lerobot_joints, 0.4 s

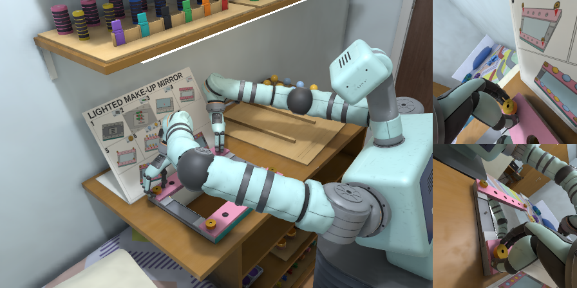R joints 105 20 -47 32 147 -126 -44, 634 -5 49, 0 1 -100, -59 81 1, 31, tips 13 18 104, 18 61 105, 3 61 105. L joints 119 56 -99 78 126 -126 174, 652 279 48, 0 0 -100, -7 -100 0, 31, tips 13 -17 104, 18 -61 105, 3 -61 105. Torso joints 95. Base. Camera -12 803 754, 53 -64 -56, -79 -61 -5
{"right_j1.pos": 105.4, "right_j2.pos": 20.3, "right_j3.pos": -46.9, "right_j4.pos": 32.2, "right_j5.pos": 147.0, "right_j6.pos": -125.9, "right_j7.pos": -44.4, "right_grip.pos": 39, "right_thumb_x.pos": 13.0, "right_thumb_y.pos": 17.6, "right_thumb_z.pos": 104.2, "right_index_x.pos": 17.5, "right_index_y.pos": 61.4, "right_index_z.pos": 105.4, "right_middle_x.pos": 3.0, "right_middle_y.pos": 61.1, "right_middle_z.pos": 104.9, "left_j1.pos": 118.9, "left_j2.pos": 55.5, "left_j3.pos": -99.3, "left_j4.pos": 77.8, "left_j5.pos": 125.8, "left_j6.pos": -126.4, "left_j7.pos": 174.0, "left_grip.pos": 39, "left_thumb_x.pos": 13.2, "left_thumb_y.pos": -17.0, "left_thumb_z.pos": 104.3, "left_index_x.pos": 17.9, "left_index_y.pos": -60.9, "left_index_z.pos": 104.7, "left_middle_x.pos": 3.0, "left_middle_y.pos": -61.2, "left_middle_z.pos": 105.3, "t1.pos": 95.2, "forward.pos": 0.0, "left.pos": 0.0, "turn_left.pos": 0.0}

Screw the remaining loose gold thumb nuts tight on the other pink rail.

{"right_j1.pos": 105.4, "right_j2.pos": 20.4, "right_j3.pos": -47.0, "right_j4.pos": 32.4, "right_j5.pos": 146.9, "right_j6.pos": -125.7, "right_j7.pos": -44.2, "right_grip.pos": 28, "right_thumb_x.pos": 13.0, "right_thumb_y.pos": 21.6, "right_thumb_z.pos": 104.2, "right_index_x.pos": 17.5, "right_index_y.pos": 56.4, "right_index_z.pos": 105.4, "right_middle_x.pos": 3.0, "right_middle_y.pos": 57.1, "right_middle_z.pos": 104.9, "left_j1.pos": 118.9, "left_j2.pos": 55.5, "left_j3.pos": -99.2, "left_j4.pos": 77.7, "left_j5.pos": 125.7, "left_j6.pos": -126.3, "left_j7.pos": 173.9, "left_grip.pos": 27, "left_thumb_x.pos": 13.2, "left_thumb_y.pos": -22.0, "left_thumb_z.pos": 104.3, "left_index_x.pos": 18.0, "left_index_y.pos": -56.5, "left_index_z.pos": 105.2, "left_middle_x.pos": 3.0, "left_middle_y.pos": -56.2, "left_middle_z.pos": 105.3, "t1.pos": 95.2, "forward.pos": -0.1, "left.pos": -0.1, "turn_left.pos": 0.0}
